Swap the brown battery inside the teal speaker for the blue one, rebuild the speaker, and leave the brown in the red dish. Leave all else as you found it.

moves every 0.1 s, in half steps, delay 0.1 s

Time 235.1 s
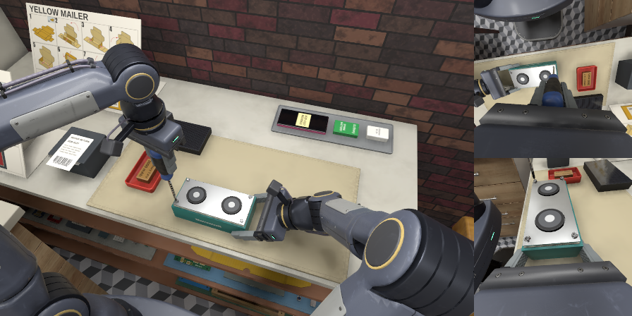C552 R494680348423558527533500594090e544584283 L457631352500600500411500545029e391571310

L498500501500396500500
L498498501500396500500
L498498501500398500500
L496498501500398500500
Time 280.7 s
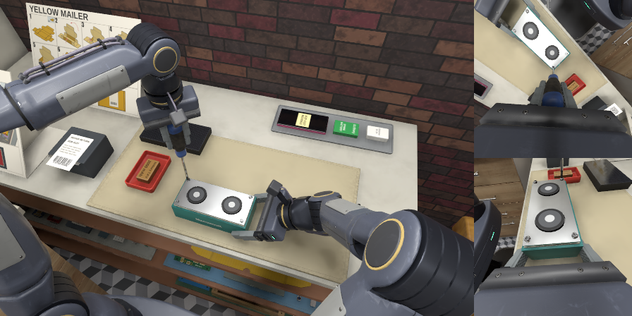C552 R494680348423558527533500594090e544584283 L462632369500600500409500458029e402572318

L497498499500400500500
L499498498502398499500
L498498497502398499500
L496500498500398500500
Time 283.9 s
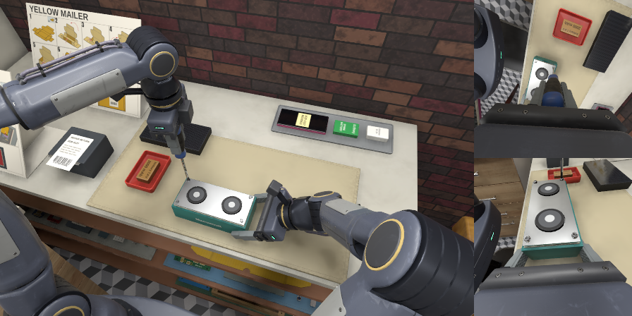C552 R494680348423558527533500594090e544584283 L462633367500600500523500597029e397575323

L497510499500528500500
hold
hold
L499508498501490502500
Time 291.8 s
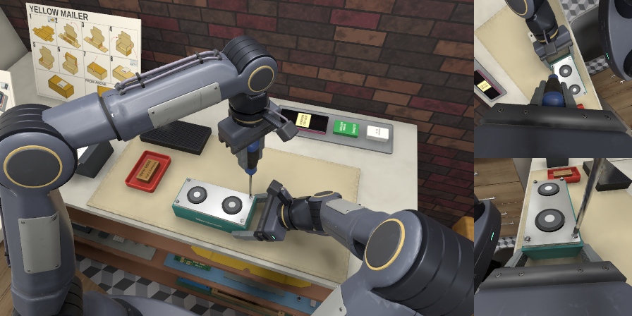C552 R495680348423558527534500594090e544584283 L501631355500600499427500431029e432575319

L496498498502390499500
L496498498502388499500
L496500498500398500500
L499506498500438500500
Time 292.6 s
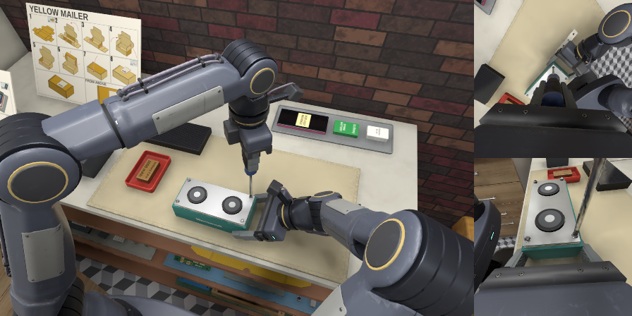C552 R495680348423558527534500594090e544584283 L501632354500600500530500405029e434574313

hold
L497508499500508500500
L497508499500548500500
L500508500500590500500
L500508500500608500500
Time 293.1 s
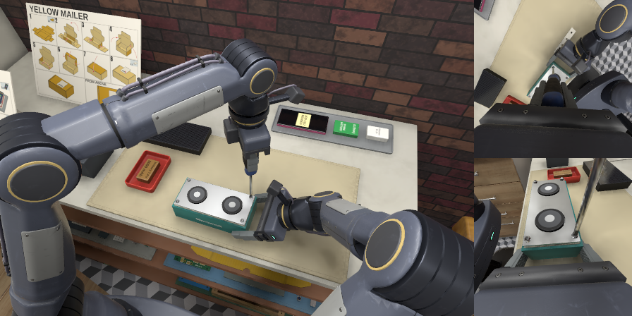C552 R495680348423558527534500594090e544584283 L501632354500600500507500400029e433574315

L500508500500612500500
L499508498500610500500
L499508498500612500500
L499508498500612500500
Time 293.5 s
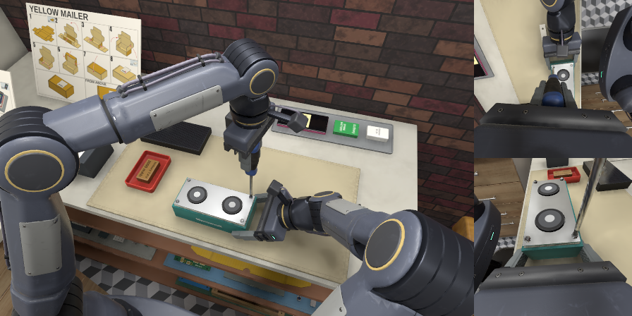C552 R495680348423558527534500594090e544584283 L502632354500600500439500421029e432575318

L499508498500614500500
L499508498500612500500
L499508498500612500500
L498510497500614500500e490512528
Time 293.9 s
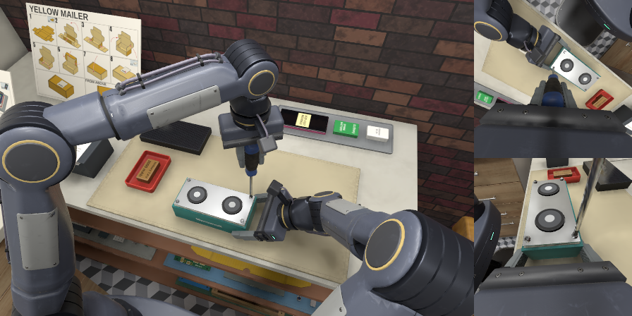C552 R495680348423558527534500594090e544584283 L502632354500600500400500502029e430577323

L496510498500614500500
L497510499498612501500
L497510499498612501500
L496510498500612500500
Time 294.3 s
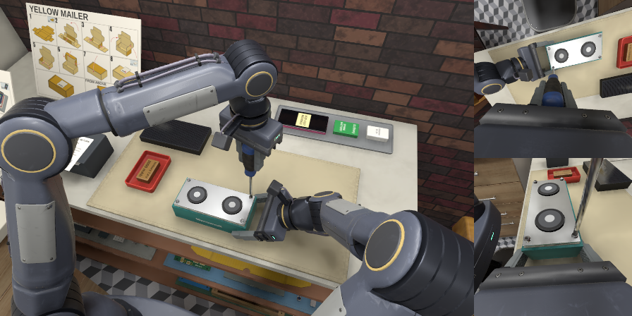C552 R495680348423558527534500594090e544584283 L502632354500600500435500576029e428579328

L496510498500614500500
L496510498501612502500
L496510501500612500500
L496510501500614500500
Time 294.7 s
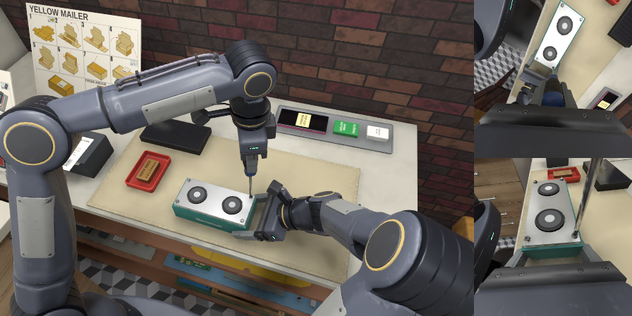C552 R495680348423558527534500594090e544584283 L502632354500600500502500600029e427580331

L496510501500614500500
L496510501501614502500
L496510501501612502500e496518529
L497510502500612500500
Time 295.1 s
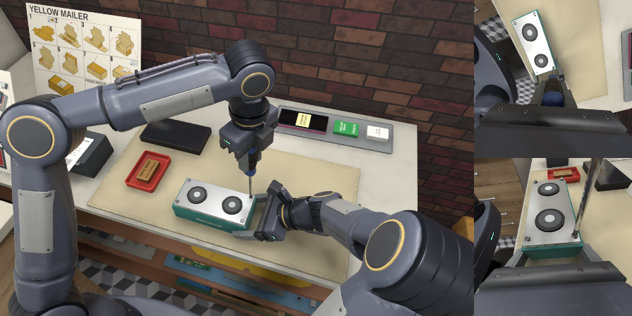C552 R495680348423558527534500594090e544584283 L501632354500600500583500556029e425583336

L497510502500612500500
L497510502500612500500
L498510501500614500500
L498510501500612500500
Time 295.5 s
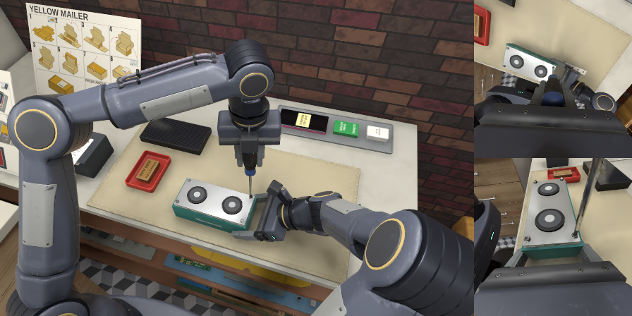C552 R495680348423558527534500594090e544584283 L501632354500600500599500486029e425586340

L498510501500614500500
L498510501500614500500
L498508501500606500500e501526526
L498502501500564500500e502518518
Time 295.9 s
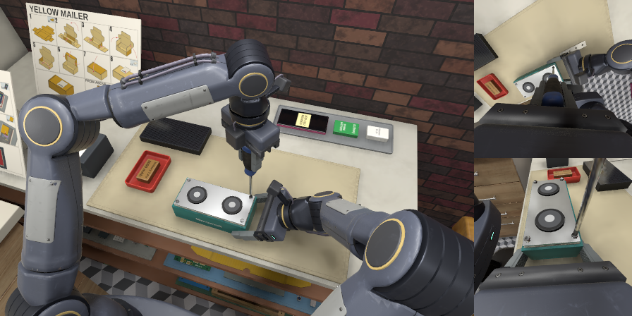C552 R494680348423558527534500594090e544584283 L501632354500600500548500412029e425591345

L498494501500518500500
L497494499500460500500
L496494498502414499500
L496496498502392499500
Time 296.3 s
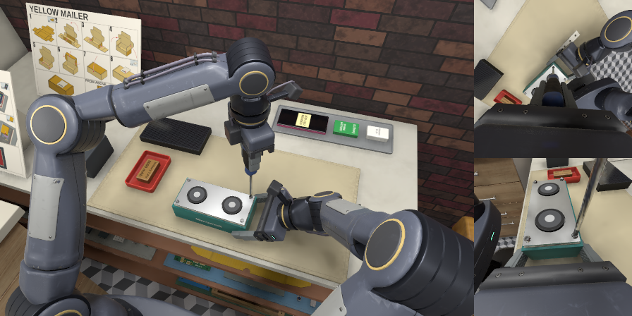C552 R494680348423558527534500594090e544584283 L501632354499600499543500410029e426591345

L498498497500392500500
L498498497500388500500
L498498497502388499500
L499498498502390499500
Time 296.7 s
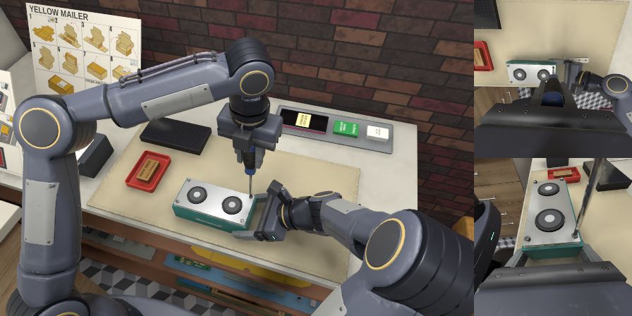C552 R494680348423558527533500594090e544584283 L501632354499600500596500471029e425586340

L499498498500392500500e504492488
L499498498500392500500
L499498498500390500500
L499498498500392500500
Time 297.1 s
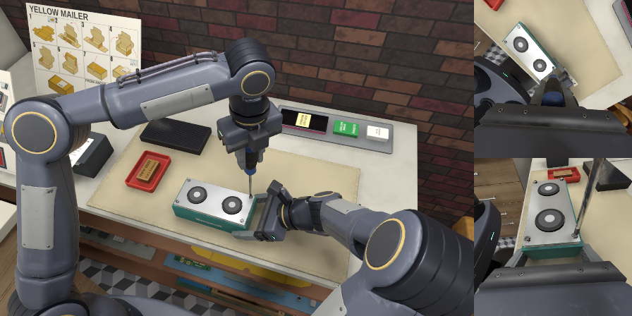C552 R494680348423558527534500594090e544584283 L501632354500600500580500560029e426583335

L499498498500390500500
L499498498500390500500
L499498498502390499500
L499498498502388499500
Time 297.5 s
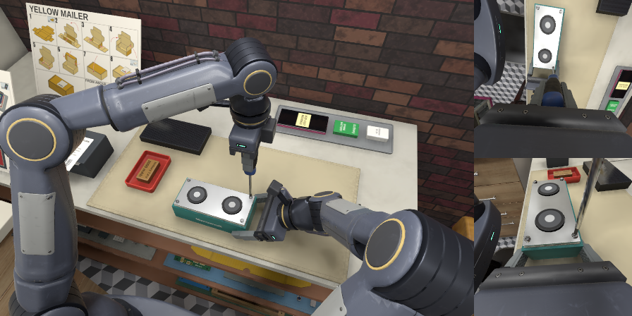C552 R494680348423558527534500594090e544584283 L502632354500600500520501598029e427581332

L499498498500390500500
L500498500500392500500
L498498501500390500500
L497498499500388500500
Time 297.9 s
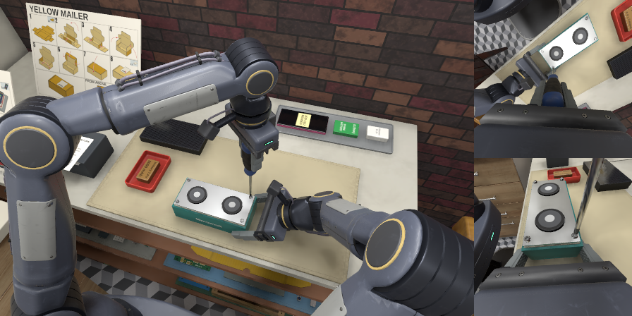C552 R494680348423558527534500594090e544584283 L502632354500600500440500580029e428578327

L497498499500390500500
L497498499500390500500e505496489
L497498499502390499500
L497500499502390499500
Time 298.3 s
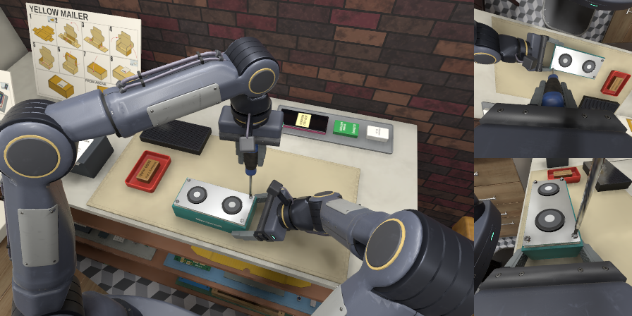C552 R495680348423558527534500594090e544584283 L502632354499600500400499508029e430577324

L497498499500392500500
L497498499499390498500
L497498499500392500500
L496498498500390500500
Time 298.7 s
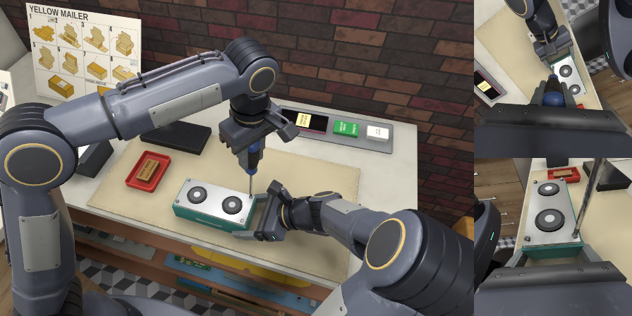C552 R495680348423558527534500594090e544584283 L502632355500600500427500431029e431575319

L496500498500390500500
L496498498502390499500
L496500498500398500500
L496506498500436500500
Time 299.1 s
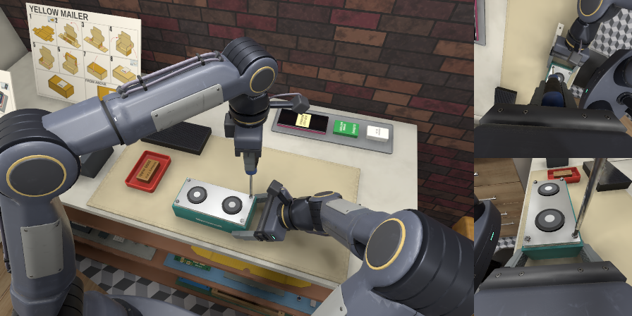C552 R495680348423558527534500594090e544584283 L501632355500600500502500400029e433574315

L497512499
L497510499
L497510499500500500500
hold
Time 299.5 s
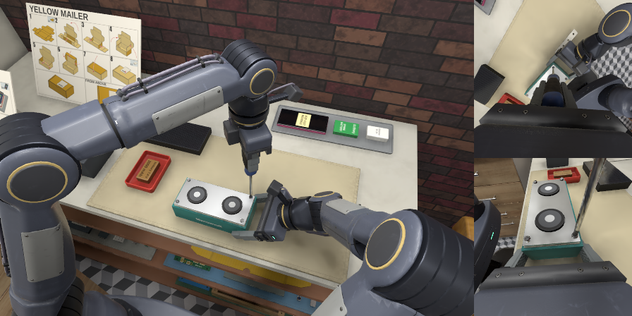C552 R495680348423558527534500594090e544584283 L501632354500600500530500405029e434574313

hold
L500510500501548502500
L500510500501594502500
L500510500500610500500
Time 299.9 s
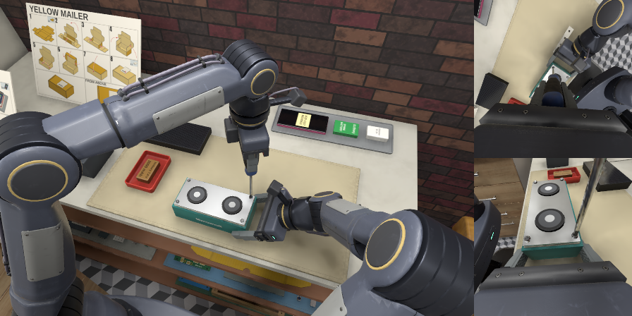C552 R495680348423558527534500594090e544584283 L502632354499600500497500400029e434574315

L498510501500612500500
L499510498500612500500
L497510499500612500500e488508528
L499510498500616500500
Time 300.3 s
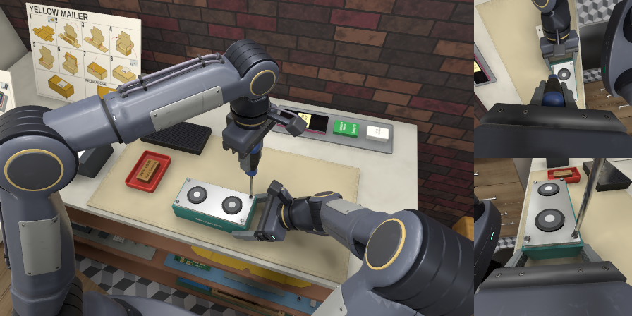C552 R495680348423558527534500594090e544584283 L502633354500600500424500435029e431575319

L497510499500614500500
L499510498500612500500
L497510499500614500500
L497510499500614500500
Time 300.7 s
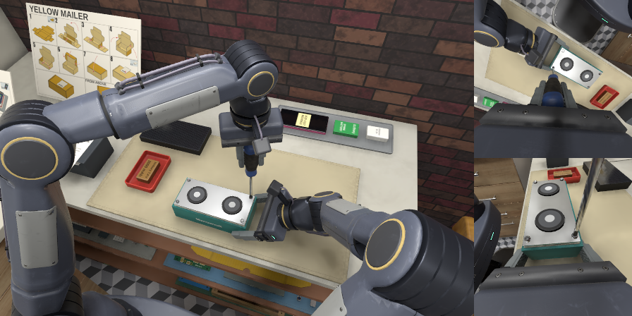C552 R495680348423558527534500594090e544584283 L502633354500600500400500503029e430576323

L497510499500610500500
L499510498501614502500
L497510499501612502500
L497510499500616500500
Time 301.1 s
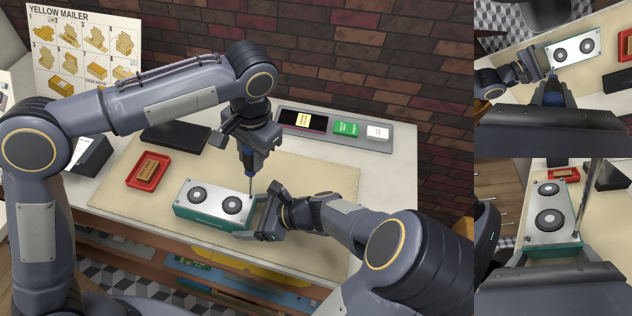C552 R494680348423558527534500594090e544584283 L502633354500600500435500576029e428578327

L496510501500614500500
L497510499500614500500
L496510501500614500500e493518529
L497512499500612500500
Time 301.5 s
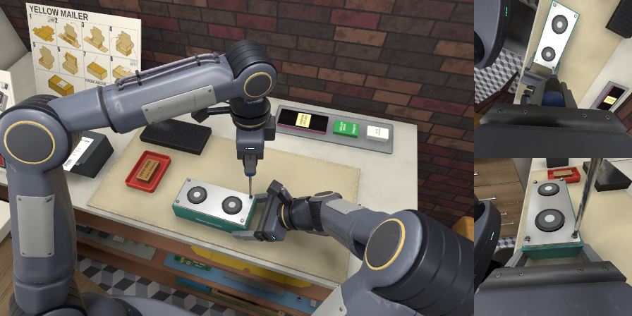C552 R494680348423558527534500594090e544584283 L502633354500600500524500597029e426581332

L496512501500612500500
L496512501500612500500
L497512502500612500500
L498512501500614500500
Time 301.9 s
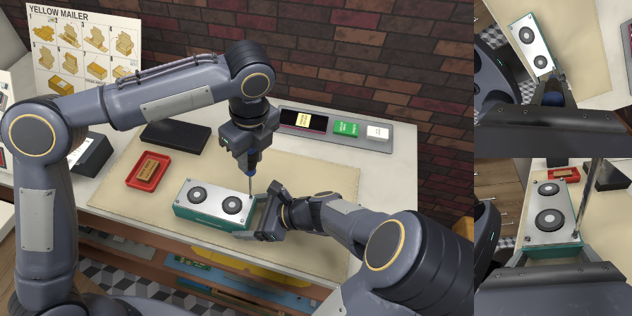C552 R494680348423558527534500594090e544584283 L501633354500600500582500557029e426583335

L498512501500614500500
L498512501500612500500
L497512502500612500500e496522529
L497512502500612500500
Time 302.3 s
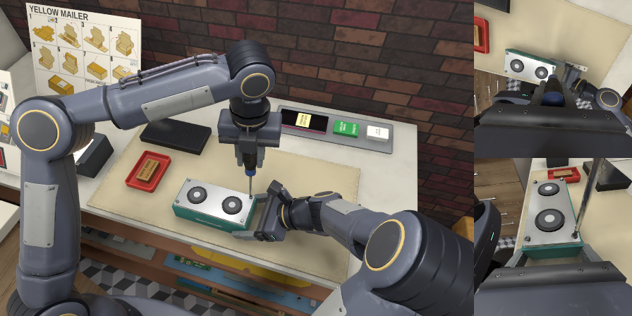C552 R494680348423558527534500594090e544584283 L501633354499600500594501466029e425587341

L498512501500610500500
L498512501500612500500
L498510501500604500500
L498504501499566498500
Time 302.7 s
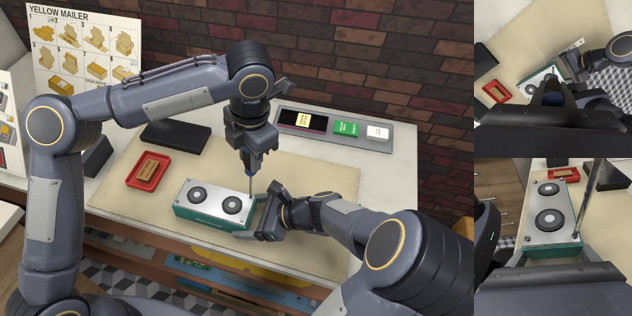C552 R494680348423558527534500594090e544584283 L501633354500600500548500412029e425590344

L498496501499518498500
L497494499500460500500
L497496499502414499500
L498496497502394499500e498486487
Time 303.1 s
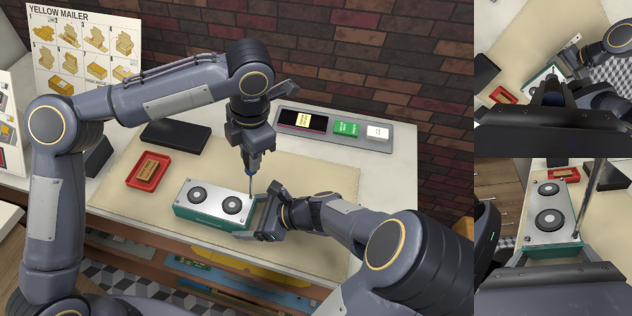C552 R494680348423558527534500594090e544584283 L501632354500600500560500420029e425589343

L496498498502390499500
L497498499502392499500
L499498498500392500500
L499498498501390502500
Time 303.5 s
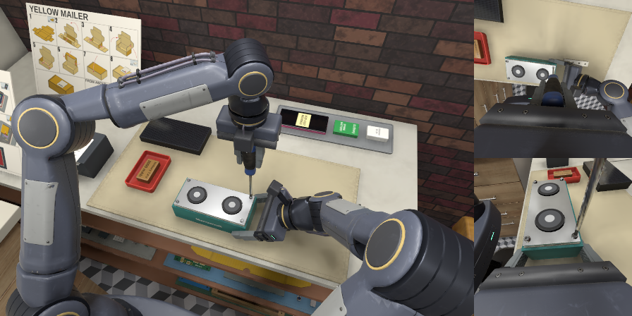C552 R494680348423558527533500594090e544584283 L501632354500600500598500481029e425587341

L498498497503390501500
L498498497502390499500
L499498498502390499500
L499500498500388500500
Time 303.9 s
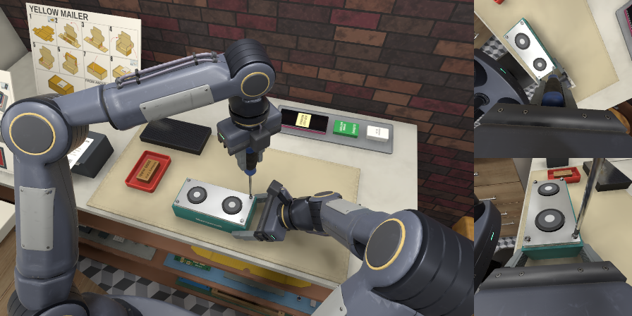C552 R494680348423558527533500594090e544584283 L501632354500600500573500568029e426582335

L499500498500388500500
L499498498500390500500e505494487
L499498498502388499500
L499498498500390500500
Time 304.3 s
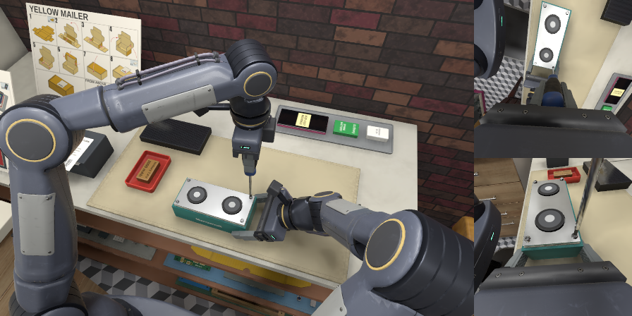C552 R494680348423558527533500594090e544584283 L502632354500600500498500600029e427580331

L499498498500390500500
L500498500500388500500
L498498501500390500500
L498498501502388499500
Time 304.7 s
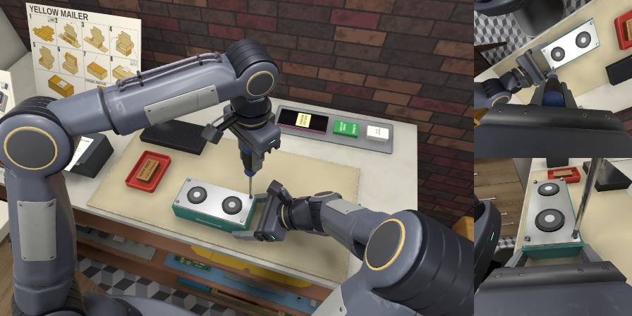C552 R494680348423558527534500594090e544584283 L502632354499600500431500572029e428579328

L497498499502392499500
L497498499500392500500
L497498499500390500500
L497498499500390500500
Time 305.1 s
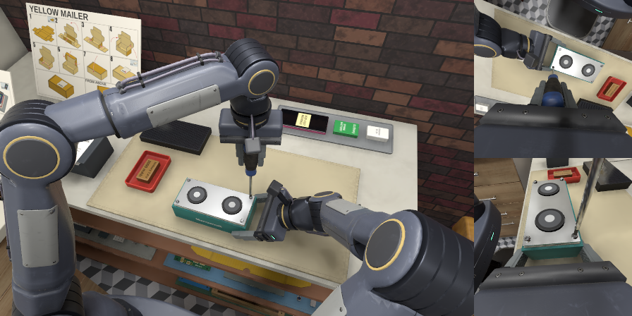C552 R494680348423558527534500594090e544584283 L502632354499600500401499488029e430576322

L497498499502388499500
L497498499502390499500e505496489
L497498499500390500500
L497498499500390500500
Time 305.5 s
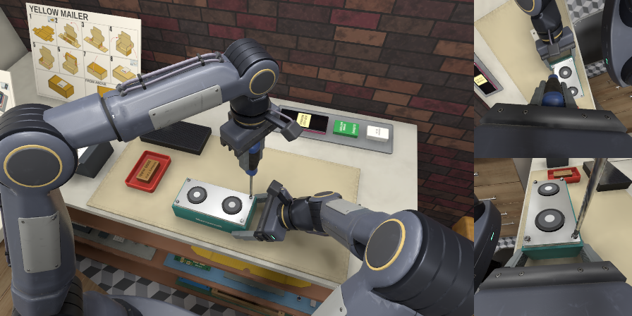C552 R494680348423558527534500594090e544584283 L502632355500600500442500419029e432575319

L496500498500388500500
L496500498502388499500
L496498498502398499500
L497506499502438499500
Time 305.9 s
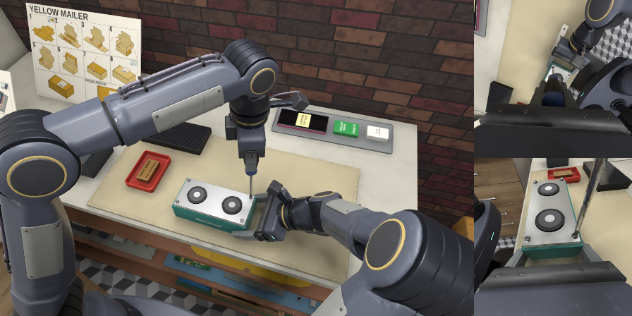C552 R494680348423558527534500594090e544584283 L501632354500600500521500402029e434574314

L497514499500480500500
hold
hold
L500512500500544500500
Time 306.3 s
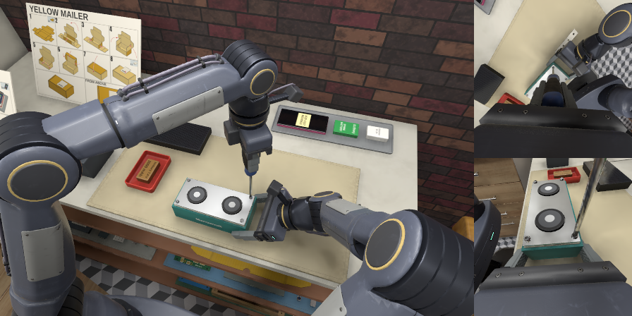C552 R494680348423558527534500594090e544584283 L501633354500600500530500405029e434574314

L500512500500588500500
L499512498500604500500
L499512498500604500500
L499512498500606500500
